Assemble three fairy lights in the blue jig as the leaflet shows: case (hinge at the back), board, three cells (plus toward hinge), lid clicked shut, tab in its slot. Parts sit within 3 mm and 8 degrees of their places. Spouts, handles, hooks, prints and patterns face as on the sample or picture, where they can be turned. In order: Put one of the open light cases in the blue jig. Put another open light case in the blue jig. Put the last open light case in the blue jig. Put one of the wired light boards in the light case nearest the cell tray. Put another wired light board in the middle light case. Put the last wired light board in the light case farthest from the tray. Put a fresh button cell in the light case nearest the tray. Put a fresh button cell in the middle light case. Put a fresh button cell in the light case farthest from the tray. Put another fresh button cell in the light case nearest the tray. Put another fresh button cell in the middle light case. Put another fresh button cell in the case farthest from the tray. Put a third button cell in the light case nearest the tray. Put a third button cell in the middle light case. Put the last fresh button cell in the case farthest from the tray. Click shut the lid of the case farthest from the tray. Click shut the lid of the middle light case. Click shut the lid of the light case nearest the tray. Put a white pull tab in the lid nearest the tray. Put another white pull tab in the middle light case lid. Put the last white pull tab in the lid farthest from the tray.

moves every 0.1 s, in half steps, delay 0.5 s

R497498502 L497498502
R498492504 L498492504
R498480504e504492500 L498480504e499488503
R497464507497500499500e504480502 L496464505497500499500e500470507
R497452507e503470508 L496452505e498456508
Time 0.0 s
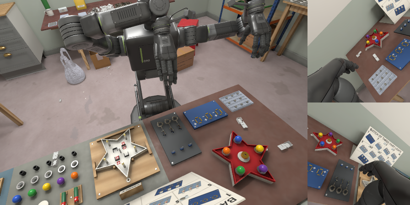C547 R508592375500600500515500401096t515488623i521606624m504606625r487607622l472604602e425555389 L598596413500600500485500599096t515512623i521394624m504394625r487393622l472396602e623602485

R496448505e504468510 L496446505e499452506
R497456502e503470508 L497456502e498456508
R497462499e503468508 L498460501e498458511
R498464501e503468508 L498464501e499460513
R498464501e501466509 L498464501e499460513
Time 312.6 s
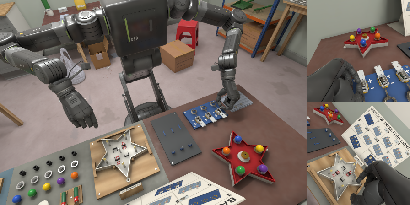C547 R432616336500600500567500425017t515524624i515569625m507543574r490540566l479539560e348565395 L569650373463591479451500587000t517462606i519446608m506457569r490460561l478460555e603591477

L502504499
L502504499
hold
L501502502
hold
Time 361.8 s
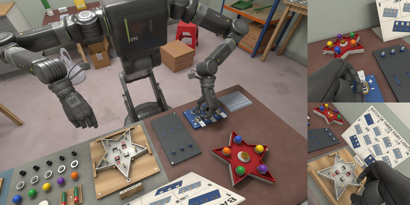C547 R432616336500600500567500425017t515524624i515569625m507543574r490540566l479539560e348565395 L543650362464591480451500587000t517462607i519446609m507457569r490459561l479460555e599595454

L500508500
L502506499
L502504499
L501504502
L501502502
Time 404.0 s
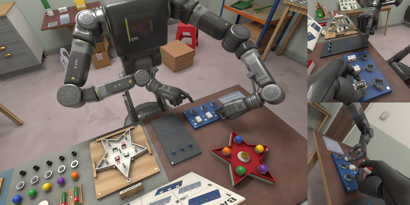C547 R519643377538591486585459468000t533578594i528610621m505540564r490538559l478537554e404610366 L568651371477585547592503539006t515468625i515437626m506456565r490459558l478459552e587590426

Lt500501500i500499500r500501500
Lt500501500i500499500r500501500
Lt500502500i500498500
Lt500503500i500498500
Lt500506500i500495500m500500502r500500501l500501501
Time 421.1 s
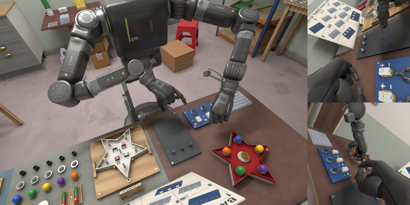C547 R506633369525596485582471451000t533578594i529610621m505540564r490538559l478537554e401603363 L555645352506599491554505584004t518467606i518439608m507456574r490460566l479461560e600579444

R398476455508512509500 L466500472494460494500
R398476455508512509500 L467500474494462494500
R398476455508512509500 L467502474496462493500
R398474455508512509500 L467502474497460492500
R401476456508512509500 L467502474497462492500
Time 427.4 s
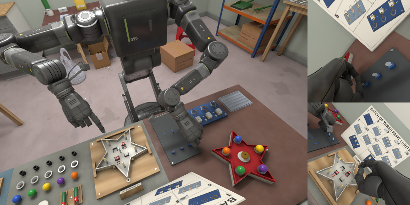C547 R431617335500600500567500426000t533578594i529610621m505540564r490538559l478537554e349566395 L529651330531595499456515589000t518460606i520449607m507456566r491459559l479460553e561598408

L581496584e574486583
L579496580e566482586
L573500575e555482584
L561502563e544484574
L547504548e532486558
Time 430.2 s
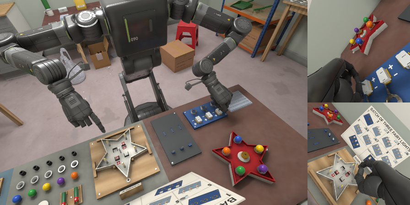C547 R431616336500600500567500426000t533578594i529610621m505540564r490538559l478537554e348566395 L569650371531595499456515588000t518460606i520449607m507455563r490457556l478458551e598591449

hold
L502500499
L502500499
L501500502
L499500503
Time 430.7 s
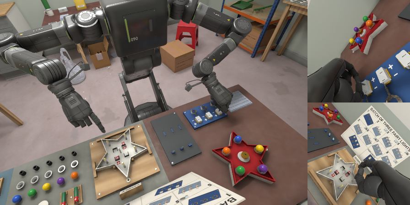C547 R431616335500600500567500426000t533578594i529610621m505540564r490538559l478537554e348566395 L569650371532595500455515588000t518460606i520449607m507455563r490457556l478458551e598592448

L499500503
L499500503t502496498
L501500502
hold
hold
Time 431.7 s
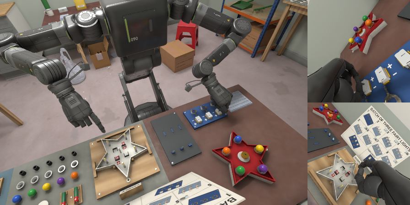C547 R431616336500600500567500426000t533578594i529610621m505540564r490538559l478537554e348566395 L569651371532595500455515588000t519460606i520449607m507455563r490457556l478458551e598592448

L500506500t502489494
L500506500
L500508500i501509494
L500508500
L501508502
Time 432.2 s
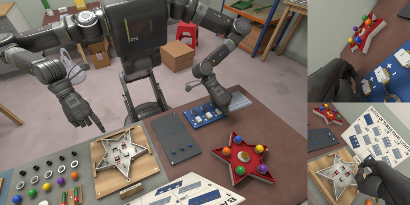C547 R431616336500600500567500426000t533578594i529610621m505540564r490538559l478537554e348566395 L569652371532595500455515588000t519460605i520449608m507455563r490457556l478458551e598592448

L501510502
L501508502
L500506500
L500504500
L500502500
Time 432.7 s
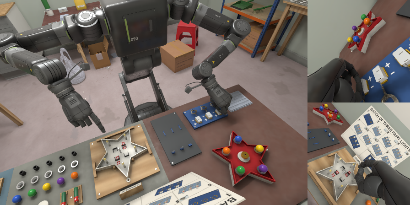C547 R431616336500600500567500426000t533578594i529610621m505540564r490538559l478537554e348566395 L569653371532595500455515588000t519460606i520449608m507455563r490457556l478458551e598593448

L501500502
hold
hold
Lt501495497i501505497
Lt500500499i500501500
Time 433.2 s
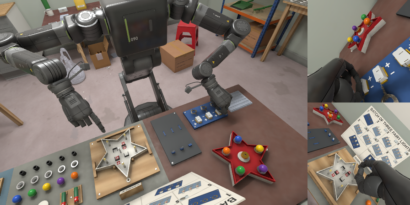C547 R431616336500600500567500426000t533578594i529610621m505540564r490538559l478537554e348566395 L569653371531595500455515588000t519460605i520449608m507455563r490457556l478458551e598593448

Lt500501500i500499500
Lt500502500i500498500
Lt500502500i499497500
Lt500503500
Li499498500
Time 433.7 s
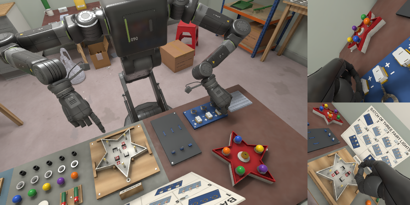C547 R431616336500600500567500426000t533578594i529610621m505540564r490538559l478537554e348566395 L569653371531595500455515588000t519460606i520449608m507455563r490457556l478458551e598593448

Lt500503501i500499500
hold
L500496500
L500490500
L501484502t501501501
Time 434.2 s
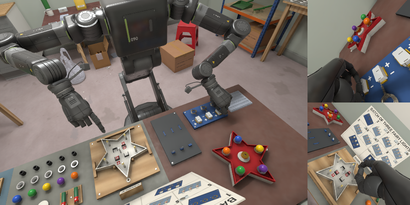C547 R431616336500600500567500426000t533578594i529610621m505540564r490538559l478537554e348566395 L569653371531595500455515588000t519462605i520446608m507455563r490457556l478458551e598593448

L507482503t500499500i500498500m500501505r500501504l500500502
L510480505498500501500t499498500m500500506l500501504
L513482506m500500506r500503505l501503504
L513488506498502501500i499499500m500500506r500501505l501502505
L509494506m500501505r500501505l500500503
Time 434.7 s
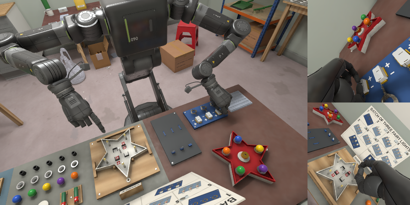C547 R431616335500600500567500426000t533578594i529610621m505540564r490538559l478537554e348566395 L569653371531595500455514588000t519464606i519445608m507455563r490457556l478458551e598593448

L504496502r500499503l500500503
L503498501r500500502
Lm499500501
Lr500500501l501500501
Lr500500501
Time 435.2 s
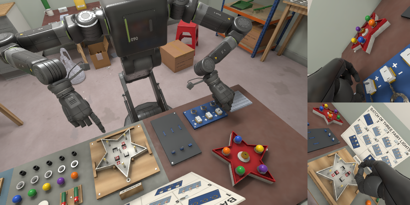C547 R431616336500600500567500426000t533578594i529610621m505540564r490538559l478537554e348566395 L571649372531595499455515588000t518463606i519443608m507456569r490460561l478460555e599591451

hold
L501496502t500503500i500497500
L500490500
L494482494i500498500
L480478484e495492473
L460482466
L440490446
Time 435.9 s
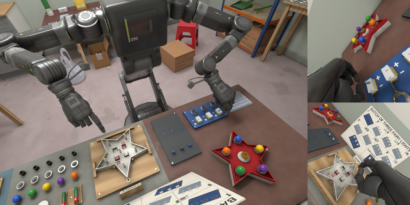C547 R431616336500600500567500426000t533578594i529610621m505540564r490538559l478537554e348566395 L572648372531595499456515589000t518463606i518443608m506457574r490460566l479461559e600591452

L424500432
L418504426e437520407
L415506426e431516409
L415506426e424514413
L414508427e418514422
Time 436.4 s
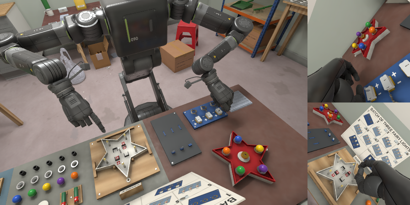C547 R431616336500600500567500426000t533578594i529610621m505540564r490538559l478537554e348566395 L568644368531595499456515588002t518465606i518440608m506457574r490460566l479461559e598590446

L415504426e412508428
L419506428e412506435
L420508430e409504442
L433508443
L449510457
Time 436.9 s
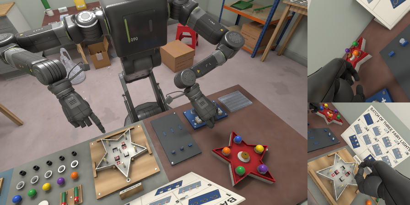C547 R431617335500600500567500426000t533578594i529610621m505540564r490538559l478537554e348566395 L546646349531595499456515589002t518466606i518440608m506457574r490460566l479461559e581595422

L471514476
L489512490
hold
L504502502
hold
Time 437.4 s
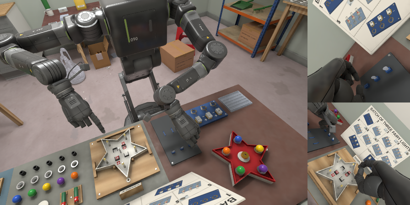C547 R431617335500600500567500426000t533578594i529610621m505540564r490538559l478537554e348566395 L523648329531595500456515589002t518466606i518440608m506457574r490460566l479461559e558597406

hold
hold
hold
hold
hold
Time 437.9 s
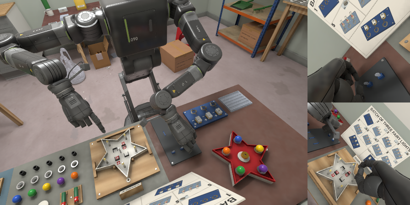C547 R431616335500600500567500426000t533578594i529610621m505540564r490538559l478537554e349566395 L521651326531595499456515589002t518466606i518440608m506457574r490460566l479461559e552598404

L500496504
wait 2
L501498502
hold
L498500501
L497502499
L493506497
L493510497
L494512499
L497510499
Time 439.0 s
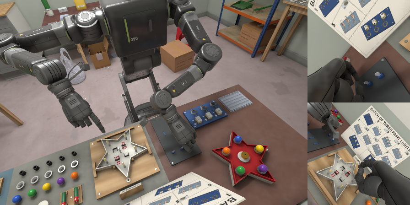C547 R431617335500600500567500426000t533578594i529610621m505540564r490538559l478537554e349566395 L521651326531595499456515589002t518466606i518440608m506457574r490460566l479461559e552598404

L498506501
L501502502
hold
hold
hold
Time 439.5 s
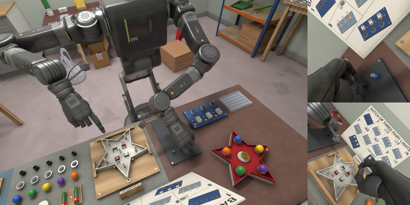C547 R431617335500600500567500426000t533578594i529610621m505540564r490538559l478537554e349566395 L519653325531595499456515589002t518466606i518440608m506457574r490460566l479461559e550599404

Lt500495500i500505500
hold
hold
Li501505500
Li501505500
Lt500499501
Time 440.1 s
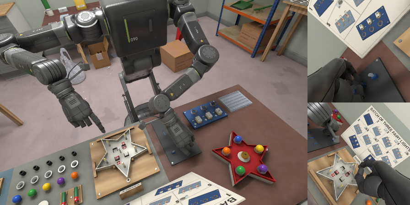C547 R431617335500600500567500426000t533578594i529610621m505540564r490538559l478537554e349566395 L519655325531595499456515589002t518465606i518440608m506457574r490460566l479461559e549600404

Li500501500
L501496502t500499499i500502498r500500499
L501494502t500497497i500504497m501500497r500500497l500500498
L501490502
L503484505t501496498i501504498m500500497r500500497l500500497
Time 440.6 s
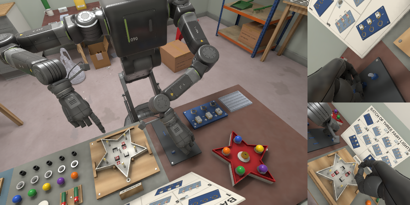C547 R431617335500600500567500426000t533578594i529610621m505540564r490538559l478537554e349566395 L519655325531595499456515589000t518461606i519447608m506457574r490460566l479461559e549599404

L506478510m500500497r500500497
L519476523m500500497r500500497l501499498
L538478542t500496498m500500497r500500497l501499498e554490518
L557484561m500500497r500500497l500499498e575492533
L570490577e586498547
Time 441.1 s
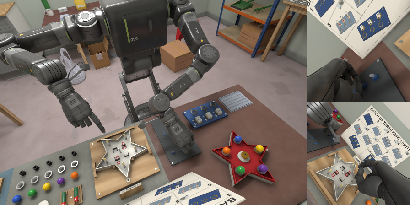C547 R431617335500600500567500426000t533578594i529610621m505540564r490538559l478537554e349566395 L519653325531595499456515589000t518460605i519449607m507457571r490460564l479460557e549599404

L576494587501498502500m500500497r500499497l500500498e590502559
L580496589e587498566
L579496587m500499498l500499498
L577496584
L570498577502498499500m500499498r499499499
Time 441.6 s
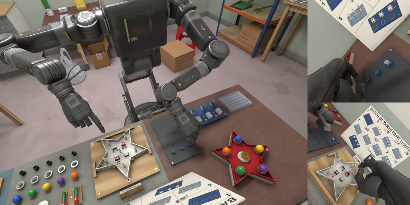C547 R431617335500600500567500426000t533578594i529610621m505540564r490538559l478537554e349566395 L528648335531595499456516589000t518460605i520448608m507457567r490460559l479459554e561597408

L560502566e549488563
L542506547e533488545
L521506522
L507506507
hold
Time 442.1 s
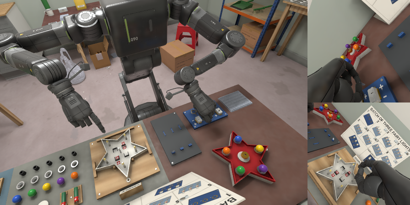C547 R431616335500600500567500426000t533578594i529610621m505540564r490538559l478537554e348566395 L548647358530595499455515588000t518460605i520448608m507456564r490459557l478458552e584597427

hold
hold
hold
hold
L503500501499500498500
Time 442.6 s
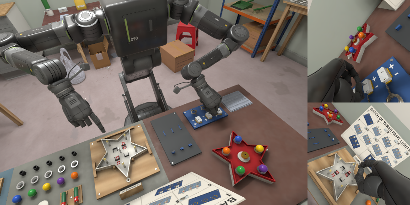C547 R431617335500600500567500426000t533578594i529610621m505540564r490538559l478537554e348566395 L556649366531595500455515588000t518460605i520448608m507455562r490458556l478458552e592595437

L502502499
L502504499498502497500
L502502499
L502502499499500498500
L504500500
L504500500
L504500500
L503502501
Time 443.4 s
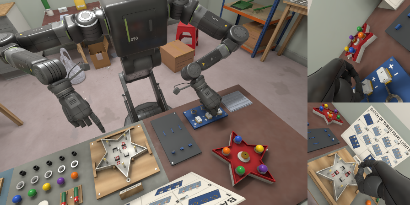C547 R431617335500600500567500426000t533578594i529610621m505540564r490538559l478537554e348566395 L556650366532595499455516588000t518460605i520448608m507455562r490458556l478458552e591595437

hold
L503500501
hold
L501500502
hold
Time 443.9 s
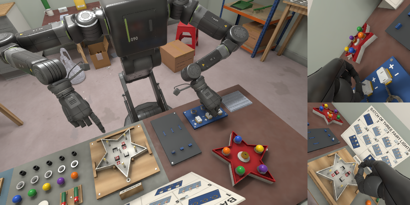C547 R431616335500600500567500426000t533578594i529610621m505540564r490538559l478537554e348566395 L556650365533594498456517588000t518460605i520448608m507455562r490458556l478458552e591596437

L499502503
hold
hold
L501500502
hold
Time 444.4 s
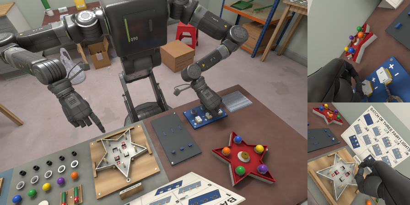C547 R431616335500600500567500426000t533578594i529610621m505540564r490538559l478537554e348566395 L557650365533594499456517588000t518460605i520448608m507455562r490458556l478458552e591596437

hold
hold
Lt502493497i501506497m500500501r500499500
L503502501t502490495i502509495
L503504501t502490494
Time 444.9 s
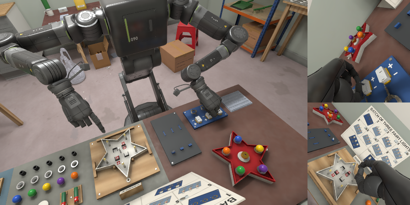C547 R431617335500600500567500426000t533578594i529610621m505540564r490538559l478537554e348566395 L556651365533594498456517588000t518460605i520448608m507455562r490458556l478458552e591596437

L501504502t502490494i502510494
L501506502r500499499
L501508502m500500499l500500499
L501508502
L501506502
L503508501
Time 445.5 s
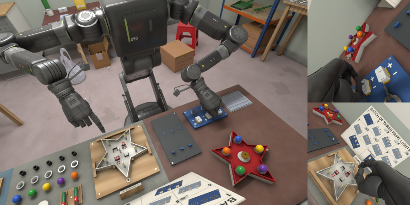C547 R431617335500600500567500426000t533578594i529610621m505540564r490538559l478537554e348566395 L556652365533594499456517588000t518459606i519448608m507455563r490457556l478458552e591596437

L503510501
hold
L503506501
L503504501
L503502501
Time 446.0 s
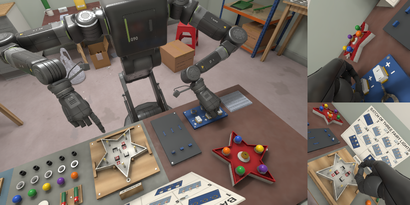C547 R431616336500600500567500426000t533578594i529610621m505540564r490538559l478537554e348566395 L556653365533594498456517588000t518459605i519449608m507455562r490457556l478458551e591597437

hold
hold
Lt501495497i501505497
Lt500500499i500501500
Lt500501500i500499500
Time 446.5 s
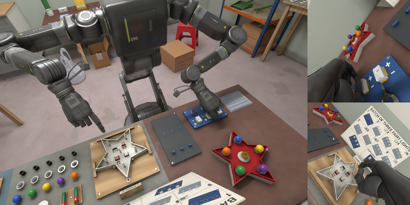C547 R431617336500600500567500426000t533578594i529610621m505540564r490538559l478537554e348566395 L556653365533594498456517588000t518460605i519449608m507455562r490457556l478458551e591597437

Lt500502500i500498500
Lt500502500i499497500
Lt500503500i499497500
L501500502
Lt500503501
L501498502i500499501
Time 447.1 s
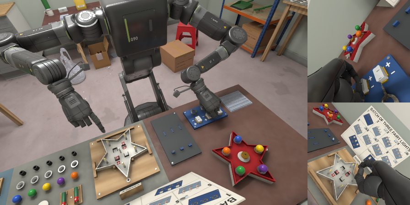C547 R431616336500600500567500426000t533578594i529610621m505540564r490538559l478537554e348566395 L556653365533594498456517588000t518461605i519449608m507455562r490457556l478458551e591597437

L501496502
L501490502
L503484501
L507482503t500499501i500498500m500501504r500502504l500501503
L510482505501502502500t500498501m500501506
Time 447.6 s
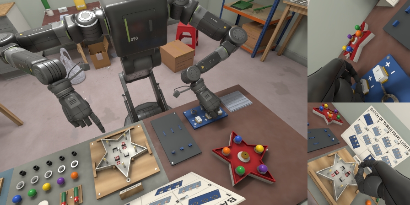C547 R431616335500600500567500426000t533578594i529610621m505540564r490538559l478537554e348566395 L556653365533594499456517588000t518463605i519445608m507455562r490457556l478458551e591597437

L511484507502502503500r500502507l501502506
L511486507500502504500t500499500m500500506r500500504l501501504
L509492506m500500506r500500504l500500503
Lr500500502l500500502
Lm500500503r500500502
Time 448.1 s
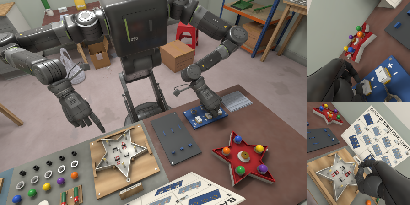C547 R431616335500600500567500426000t533578594i529610621m505540564r490538559l478537554e348566395 L557651366533594498456517588000t518464606i519444608m507456563r490457556l478459551e591596438

Lr500500502
Ll501500501
Lr500501501
Lr500501501
Ll500501501
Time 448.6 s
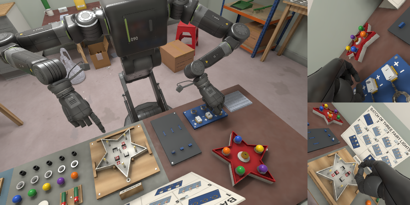C547 R431616336500600500567500426000t533578594i529610621m505540564r490538559l478537554e348566395 L559648367531595499456515589000t518463606i519443608m507457573r490459563l478460557e594594440

hold
hold
L502500499
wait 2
L501498502
Lt500503500i500498499
L501492502
L500486500
L489482490i499499500e495490482
L477482479
L458486460
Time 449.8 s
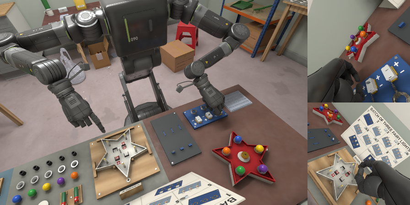C547 R431616335500600500567500426000t533578594i529610621m505540564r490538559l478537554e348566395 L559649367531595499456515589000t518463606i519443608m507457574r490460566l478461560e594594440

L441492445
L427498433e435512420
L419504428e425508419
L417506425e416508423
L418506426e411508431
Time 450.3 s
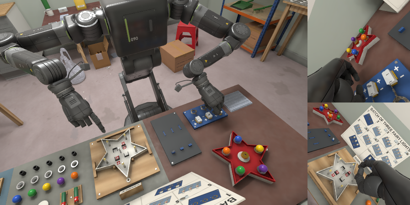C547 R431616336500600500567500426000t533578594i529610621m505540564r490538559l478537554e348566395 L556645364531595499456515589002t518465606i518440608m507457574r490460566l478461560e592593437

L417506425e406506434
L420506425e404502442
L426506431e404500452
L433508438498500501500e409498461
L448512455e426498473
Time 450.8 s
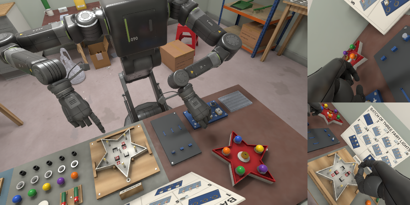C547 R431616335500600500567500426000t533578594i529610621m505540564r490538559l478537554e348566395 L539645348531595499456515589002t518466606i518440608m507457574r490460566l478461560e575596417

L466512469
L486510485
L496510498
hold
hold
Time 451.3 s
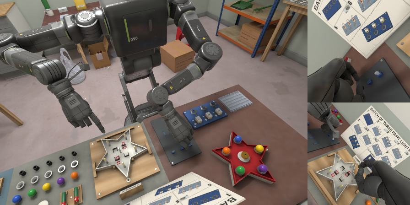C547 R431617335500600500567500426000t533578594i529610621m505540564r490538559l478537554e349566395 L516648327531595500456515589002t518466606i518440608m507457574r490460566l478461560e550596402

hold
hold
hold
hold
L504496502
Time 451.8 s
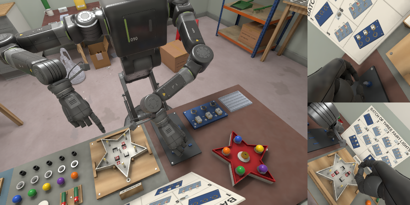C547 R431617335500600500567500426000t533578594i529610621m505540564r490538559l478537554e349566395 L511651322530595499456515589002t518466606i518440608m507457574r490460566l478461560e542597400

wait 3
L498500501
L496502500
L493506500
L492510498
L494512499
L497510499
